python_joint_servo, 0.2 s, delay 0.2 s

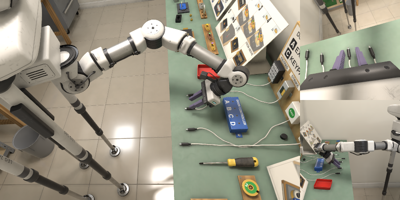R joints -11 100 111 70 48 112 145, 677 -172 42, -66 27 -70, 37 93 0, 33. Torso joints 608. Base. Camera 436 -610 737, 8 60 -79, 94 -30 -14
arm.servo_j([-0.191, 1.747, 1.942, 1.227, 0.838, 1.958, 2.536])
arm.gripper.move(0.033)
torso.move(0.608)
base.move(0.000, 0.000, 0.000)

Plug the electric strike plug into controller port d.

arm.servo_j([-0.188, 1.739, 1.942, 1.238, 0.841, 1.944, 2.524])
arm.gripper.move(0.024)
